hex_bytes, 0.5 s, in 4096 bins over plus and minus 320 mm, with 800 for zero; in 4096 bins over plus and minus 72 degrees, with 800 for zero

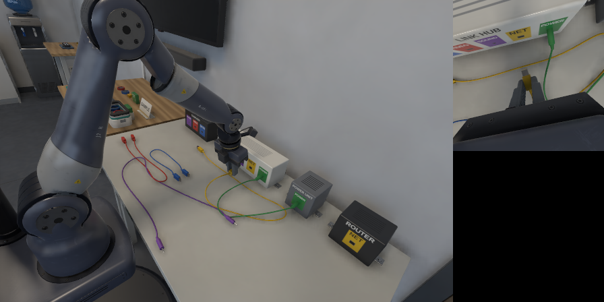R 69 480 608, 17 97 18, 71 1 -71, 15. Base. Camera 550, 5 55 83, 100 -10 0

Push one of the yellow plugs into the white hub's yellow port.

8C684F8AF7E180186EEDB800800800
